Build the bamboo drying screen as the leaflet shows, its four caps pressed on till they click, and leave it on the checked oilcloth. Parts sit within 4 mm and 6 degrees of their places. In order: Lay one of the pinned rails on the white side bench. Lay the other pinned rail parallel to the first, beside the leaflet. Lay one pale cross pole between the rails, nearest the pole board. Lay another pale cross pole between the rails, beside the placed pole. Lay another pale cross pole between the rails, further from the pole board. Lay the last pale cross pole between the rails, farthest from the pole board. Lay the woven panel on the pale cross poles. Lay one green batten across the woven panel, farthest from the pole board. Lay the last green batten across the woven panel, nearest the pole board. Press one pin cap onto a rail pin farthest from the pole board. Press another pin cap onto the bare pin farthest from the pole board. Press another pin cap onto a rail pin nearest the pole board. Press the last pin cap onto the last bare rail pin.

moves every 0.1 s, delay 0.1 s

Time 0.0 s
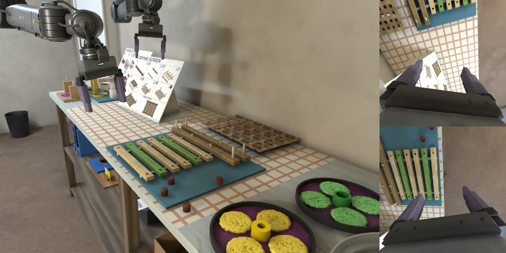C520 R439553444513599499426509433094e357489488 L456532548494599491402492484094e414484626

hold
B500499502
B501495507
B503490514
B505486521
B507481528
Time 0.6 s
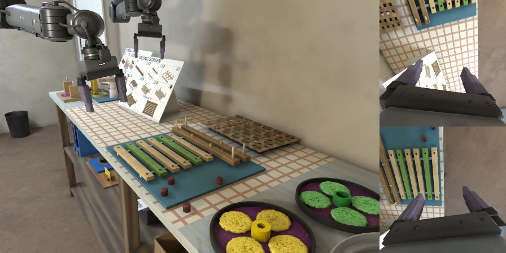C520 R440553444513599500428509431094e357489486 L455532548494599491402492482094e411484625

B508477535
B509472541
B510468547
B512465553
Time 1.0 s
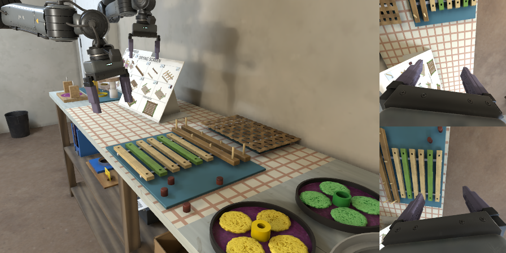C520 R445553442513599501435509424094e359489476 L450531548495599490404492472094e397484620

B514462558
B516458563
B517455567
B517453571
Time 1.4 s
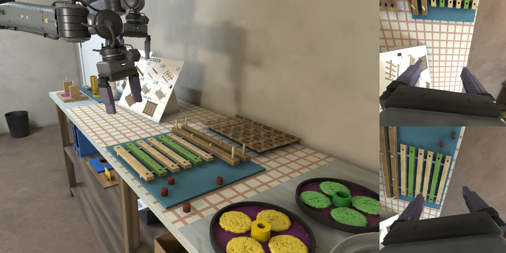C520 R454553442513599503449509414094e363489460 L440531546497599489411492455094e376484608

B518450575
B519448578
B520447579
B521446581
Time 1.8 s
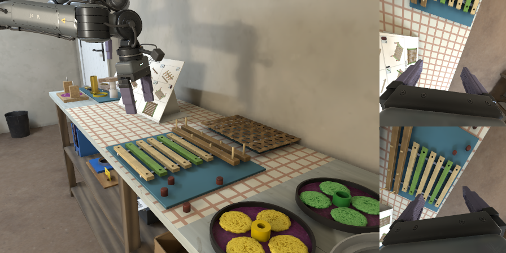C520 R464554443511599506470509405094e372489440 L428532542499599489423492436094e351484587

B521445583
B521445584
B521445583
B521446583
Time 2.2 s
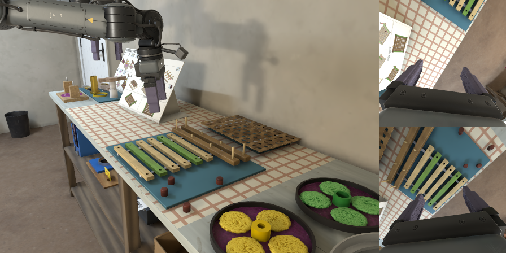C520 R476553447510599508495509401094e388489421 L416532533502599489442492419094e331484559

B521446582
B520447580
B519449577
B519451574
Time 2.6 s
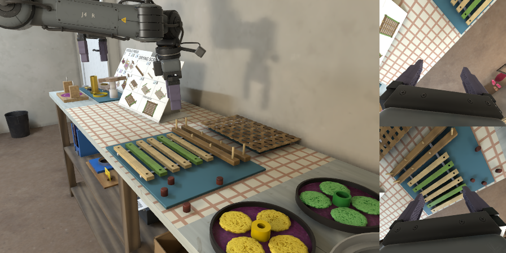C520 R487553454507599511520509402094e408489407 L407532523505599490464492407094e318484526

B518453570
B516456566
B515459562
B514462558
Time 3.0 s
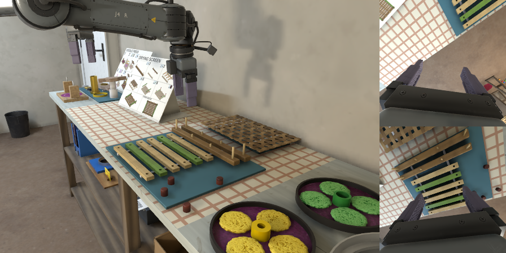C520 R495553462505599512540509409094e427489399 L402532512507599491485492402094e314484496

B512465552
B510469546
B509474540
B508478534
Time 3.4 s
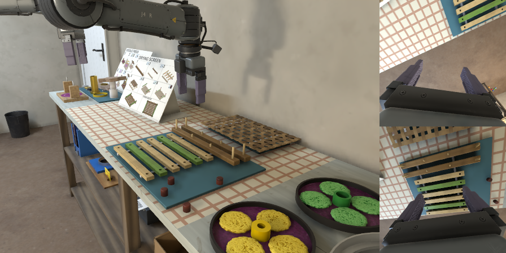C520 R499553469503599512555509417094e443489396 L399532503508599492501492400094e315484473

B506482527
B504486520
B502491513
B501496506
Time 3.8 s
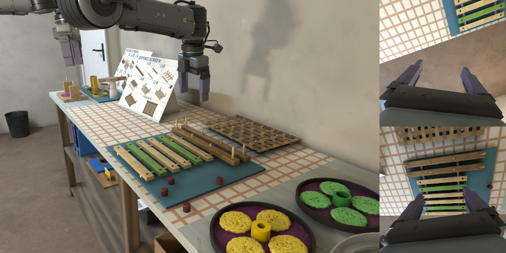C520 R500553473502599513562509422094e451489396 L398532499509599493509492401094e317484461

hold
hold
hold
hold
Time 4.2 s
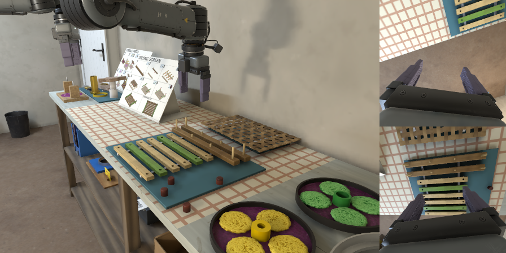C520 R500553474502599513562509422094e452489396 L398532498509599493510492401094e317484460

hold
R503498501500500499500
R509494502500500497500
R517488503501501494500
R525483505502501491500
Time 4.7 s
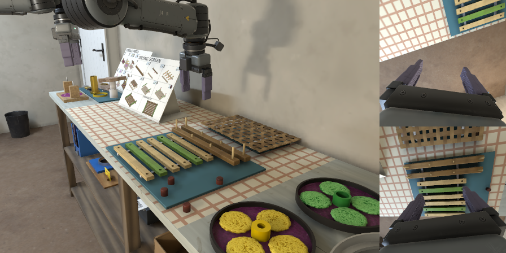C520 R503552475505599513563507422094e453489396 L398532498509599493510492401094e317484460

R531478507502501489500
R537472508503501487500
R540467508503501484500e530487489
R541463508504501483500e534484487
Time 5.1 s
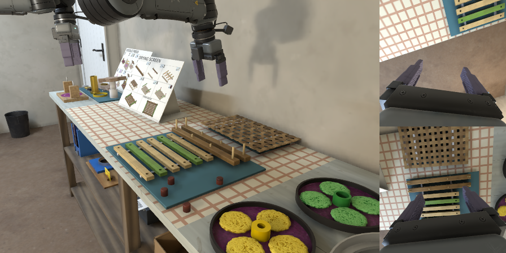C520 R517541478523596517562499421094e461486393 L398532498509599493510492401094e317484460

R542459507505501482500e535481485
R541457506505500481500e536479483
R540457504506499481500e537475481
R537458500506499482500e536471478
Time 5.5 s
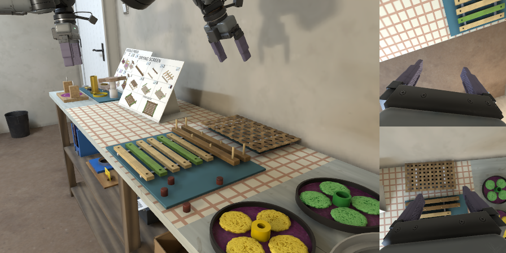C520 R536523481549584523559487421094e476478387 L398532498509599493510492401094e317484460

R534461495506498483500e535467475
R531465490505498484500e533465473
R529470484505498486500e530463470
R527474478505498488500e527461468
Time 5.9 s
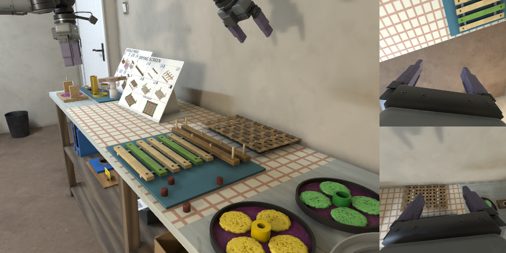C520 R550506478567567530557479420094e492464376 L398532498509599493510492401094e317484460

R526480470504498490500e522460465
R524486464504498493500e517460463
R521490458504499495500e512460463
R518494453503501497500e507464463
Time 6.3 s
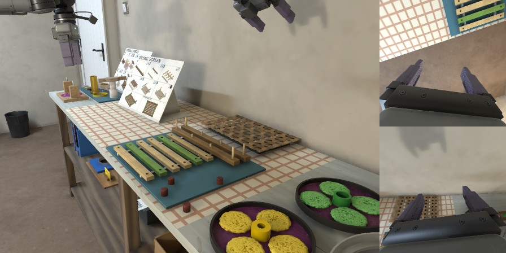C520 R561498464575555537556477420094e502446361 L398532498509599493510492401094e317484460

R515498449503502500500e503465464
R512501447504503502500e499467463
R510502447505503502500e495471464
R505504449504504503500e492477467
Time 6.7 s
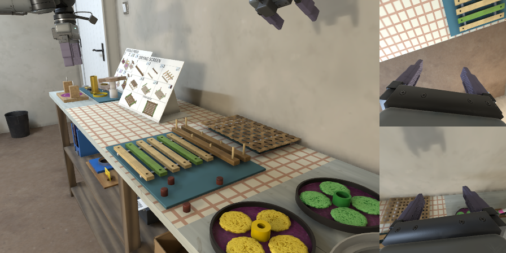C520 R567497441576553537553482417094e503431345 L398532498509599493510492401094e317484460

R502504452504505504500e490481469
R499505457505505505500e489485472
R497506462505504505500e489488476
R496505468505504504500e490489480
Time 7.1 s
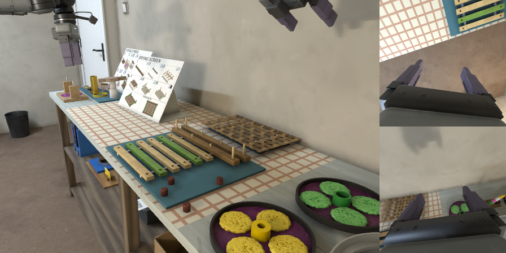C520 R568499421575555536548491413094e499422331 L398532498509599493510492401094e317484460

R496504473504504504500e491490483
R496504480503503503500e492495486
R496503486502502502500e494497490
R497502492502501502500e497496495
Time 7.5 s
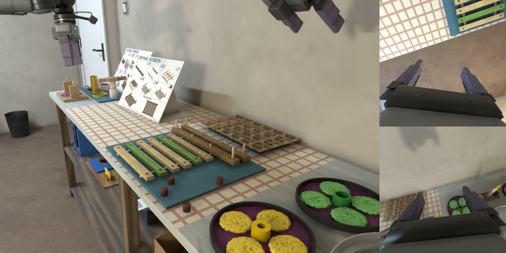C520 R566501410574557535544499410094e495419323 L398532498509599493510492401094e317484460

Re499497498
hold
hold
hold
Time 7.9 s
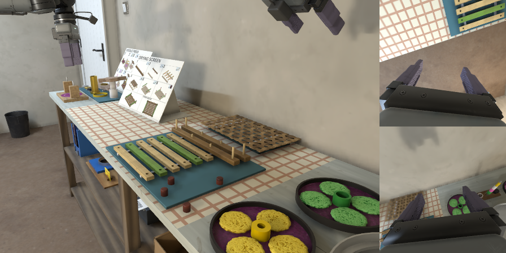C520 R565501409574557536544501410094e494418322 L398532498509599493510492401094e317484460

hold
L501500500500501500500
L503501501501503499500
L507502501502505498500
L511502501503508498500
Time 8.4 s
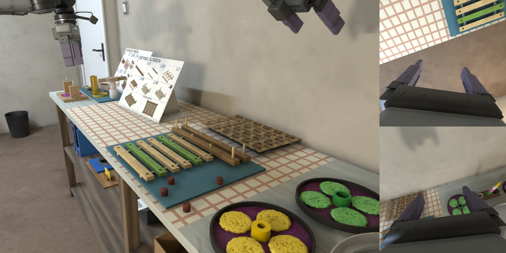C520 R565501409574557536544500410094e494418322 L399532498509599494507493400094e318484460

L516503502504512497500
L520503503505515496500
L524503502506518496500e510507509
L528503503508521495500e510508512
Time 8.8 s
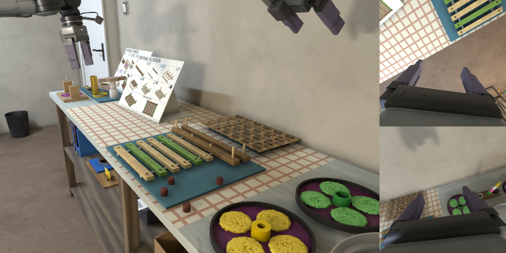C520 R565501409574557536544500410094e494418322 L407533499514599498488500401094e321486461

R500500500 L532503503509524494500e513509510
L537503501510527494500
L541501500512529494500
L544499499514532493500
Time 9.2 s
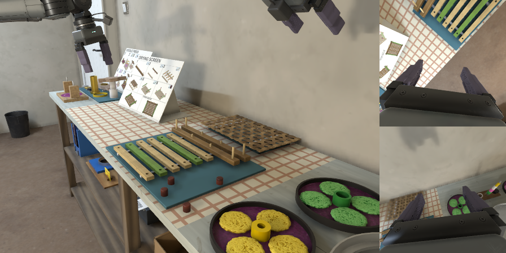C520 R566501409574557536544500410094e494418322 L422535500522597506452516414094e326490466

L548498498516534492500
L552496495518536492500e524509512
L555493493520538492500e526509514
L557490489522540492500e525508513
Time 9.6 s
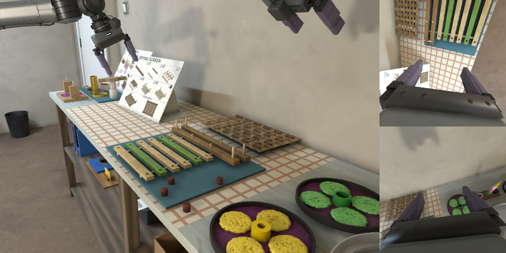C520 R565501409574557536544500410094e494418322 L443533499538591514420541457094e334494473

L557489486525542492500e525506515
L558487483528542492500e526505515
L558485479530543492500e528504516
L557483474532543491500e528502517
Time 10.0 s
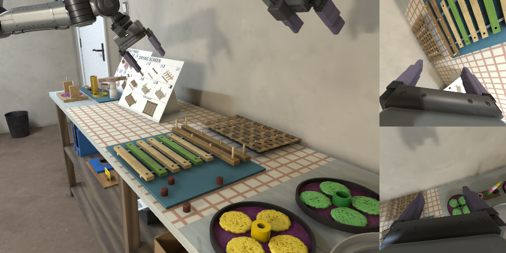C520 R566501409574557536544500410094e494418322 L468528492559579518420553529094e346497480

L554483471535543490500e528501519
L551483467537543490500e528499520
L547484464539543490500e529498520
L543485463541542489500e529496521
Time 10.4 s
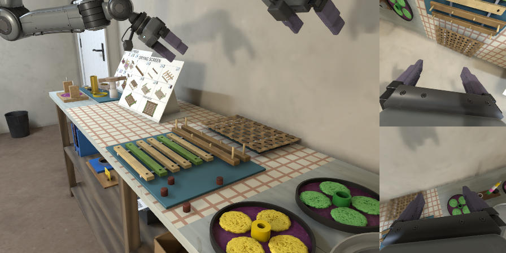C520 R565501409574557536543500410094e494418322 L492521479578561511467526591094e359497489

L537487461542541488500e529494522
L532490461542539487500e529491522
L527494462543538486500e528490522
L521498464544537485500e528488522
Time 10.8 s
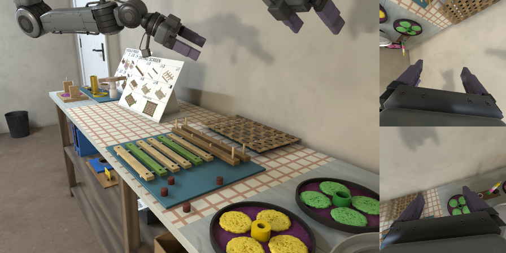C520 R566501409574557536544500410094e494418322 L508516463590544493525464590094e372495498

L516502468543536484500e527486522
L512505472542535483500e526485521
L507509477541533483500e525484521
L503513482540532483500e524482520
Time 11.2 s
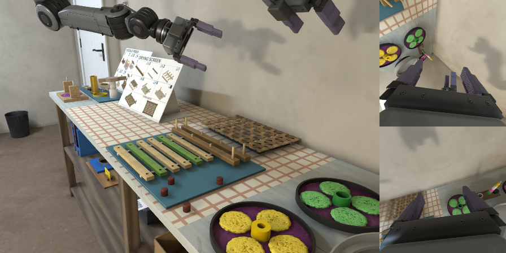C520 R566501409574557536544500410094e494418322 L514517449589533469542413527094e384489507

L501515489538531483500e523481519
L499516495536530482500e522480518
L497517501534528482500e521480518
L496517507532527483500e519479517
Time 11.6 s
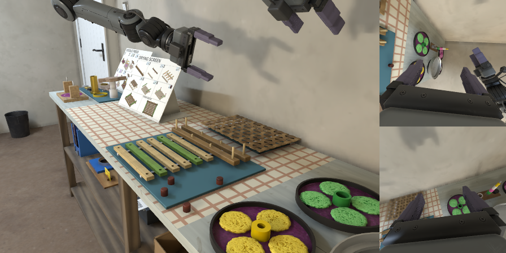C520 R566501409574557536544500410094e494418322 L515524445579534449513409460094e395481515

L496517513530526484500e518479515
L496516517527524485500e516479514
L495514520525523485500e514480513
L495512523523522486500e513480512
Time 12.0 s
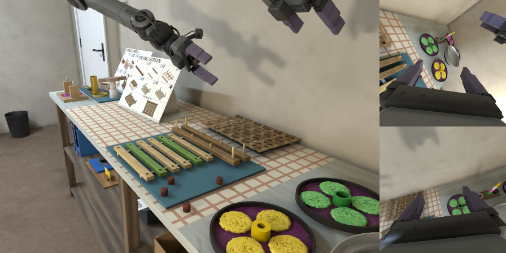C520 R566501409574557536544500410094e494418322 L513531451567541438472437428094e402472522

L495511526521520487500e512480511
L495509527518518489500e510482510
L496506527516517490500e509483509
L497504526514516490500e508484507
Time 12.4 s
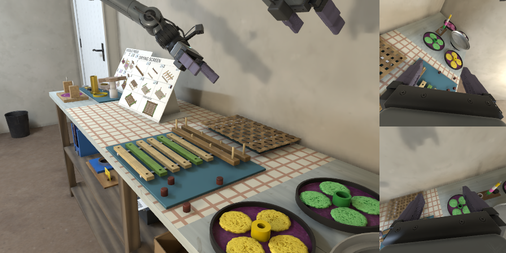C520 R565501409574557536544500410094e494418322 L510535463556549433440468426094e407463527

L497503525513514492500e507485506
L497502524511512493500
L497501521509510494500
L498501518508508495500
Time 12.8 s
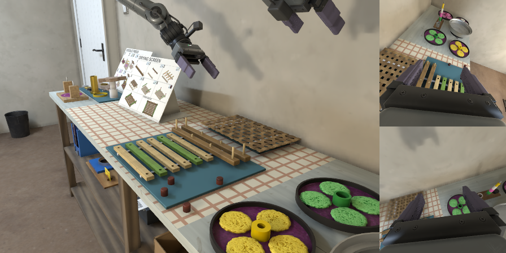C520 R566501409574557536544500410094e494418322 L509536474549555432424489436094e410457530

L499500515506507496500
L499499512504505497500
L499499508503503498500
L499500504502502499500
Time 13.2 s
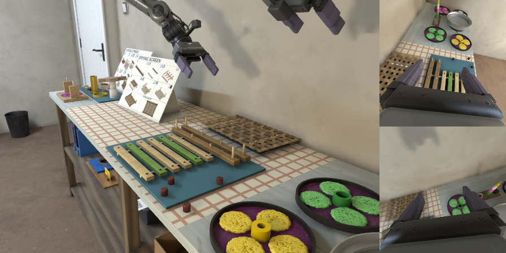C520 R566501409574557536544500410094e494418322 L509536480546558432418499443094e412453532

hold
hold
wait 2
R500503500e500504500 L500503500e499506500
R500508500e500509500 L500508500e499511500
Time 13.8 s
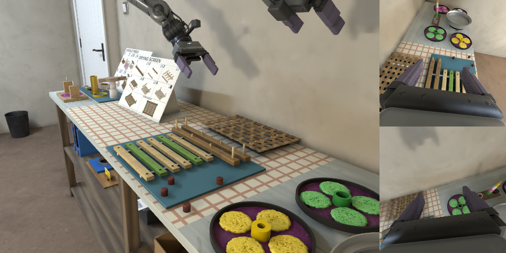C520 R565501409574557536544500410094e494418322 L508536480545559433417500444094e412452532

R500514500e500514500 L499514500e499515500
R500518500e500518500 L500518500e500518500
R500523500e500522501 L500523500e500522499
R500526500e501524502 L500526500e501524497
